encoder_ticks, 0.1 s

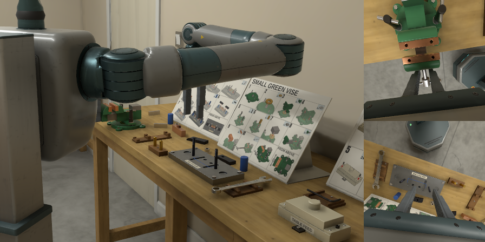R joints 97 51 -87 118 -82 95 -83, 525 -258 187, 0 0 -100, 50 87 0, 52. L joints 83 27 -84 57 -97 88 -11, 777 265 51, 0 0 -100, -65 -76 0, 26. Torso joints 710. Base. Camera -822 -702 535, 91 33 -26, 34 -94 2
3153,2632,1056,3394,1113,3131,1109,52,2987,2357,1089,2699,947,3047,1924,26,710,0,0,2048

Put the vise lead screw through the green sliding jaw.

3153,2632,1056,3394,1113,3131,1109,52,2988,2354,1089,2697,945,3046,1924,26,710,0,0,2048
